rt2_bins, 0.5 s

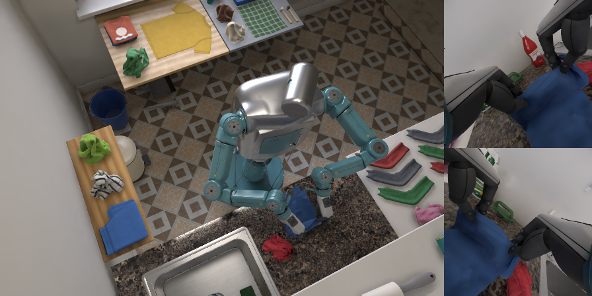R 566 -76 1030, 24 22 -95, 90 31 30, 1, tips 16 35 125, 22 51 126, 4 50 126. L 544 35 1030, 30 -12 -95, -95 -7 -30, 0, tips 15 -33 124, 22 -48 125, 4 -48 125. Base. Camera 698 -519 2539, -37 14 -92, 29 96 3

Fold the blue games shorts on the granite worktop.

0 95 121 122 137 106 126 255 128 128 128 128 128 128 128 128 128 95 121 122 128 104 129 255 128 128 128 128 128 128 128 128 128 128 128 128
